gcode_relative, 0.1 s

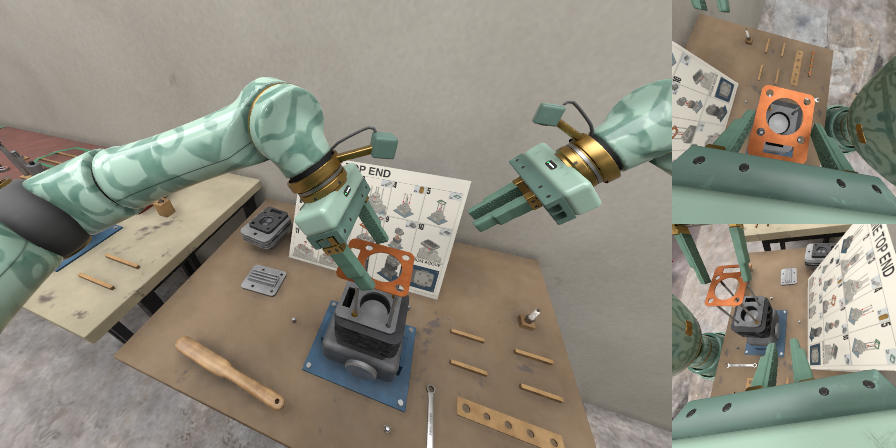R 487 -229 313, 9 66 -74, 99 -11 2, 19. L 416 -51 300, -19 -53 -83, -94 34 0, 79. Base. Head 0 41. Camera 181 0 568, 75 0 -66, 0 -100 0

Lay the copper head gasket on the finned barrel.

T2 G91 G1 X-0.2 Y0.3 Z-1.2 A0.0 B0.0 C0.0 S65.1
